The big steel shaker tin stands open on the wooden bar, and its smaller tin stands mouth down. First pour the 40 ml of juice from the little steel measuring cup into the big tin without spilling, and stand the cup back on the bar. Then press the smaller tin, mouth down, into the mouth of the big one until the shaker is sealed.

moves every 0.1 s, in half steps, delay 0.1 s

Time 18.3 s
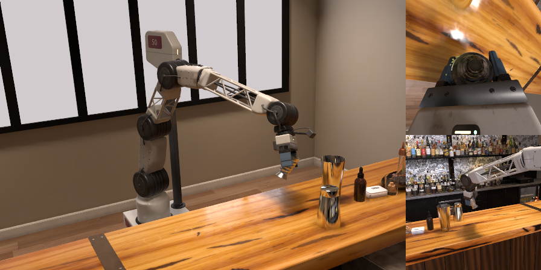C516 R568640612510590458448469421058e459563746

R402550476506538457500
R401546473503538456500
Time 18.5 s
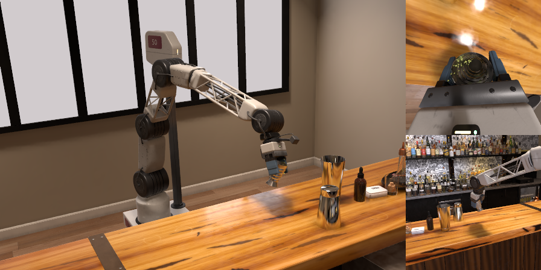C516 R557646610518589458433480428058e452561748

R402546471501538460500
R400544469498534467500
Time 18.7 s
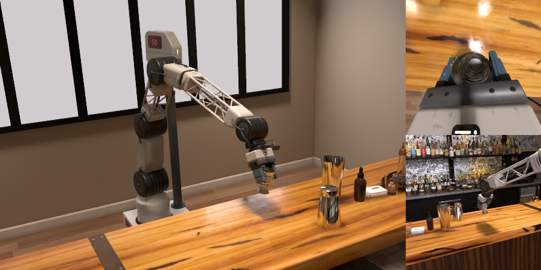C516 R547651607526586455421492439058e447559750

R399544468496530477500
R398542465498522488500
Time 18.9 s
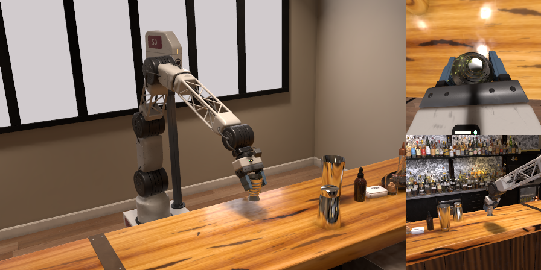C516 R536655603529582451414499448058e442559751

R401544467499514497500
R419544472500508500500
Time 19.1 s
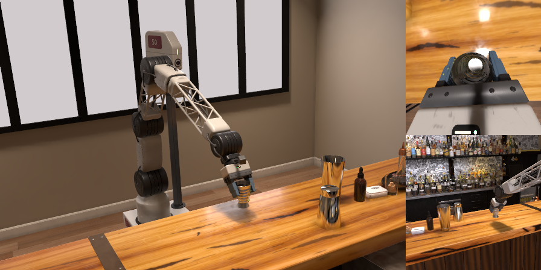C516 R525660600527582449412500453058e440559750

R439544480
R462538487
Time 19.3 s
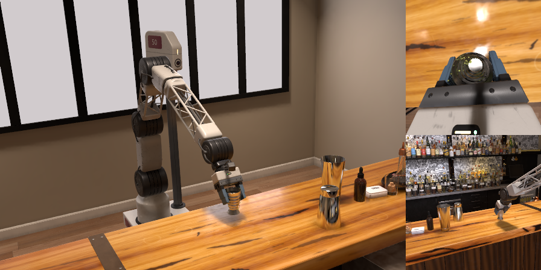C516 R518665597527582449411501454058e438559749

R483530493
R494520498
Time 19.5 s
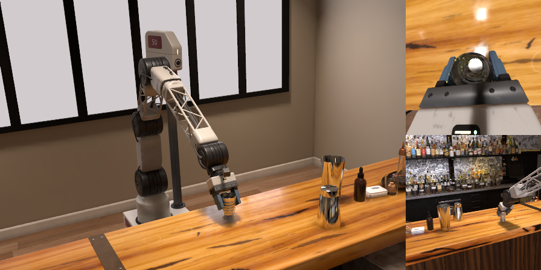C516 R516669596527582449411500454058e438560748

R500512500500500500536
hold
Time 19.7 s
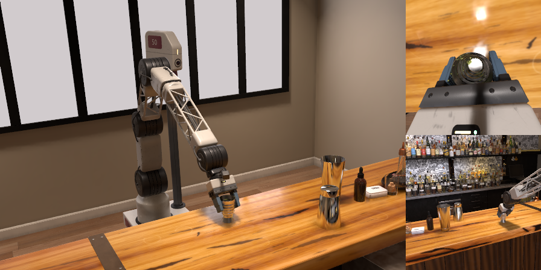C516 R515670596526582449411500455058e438560747

hold
hold
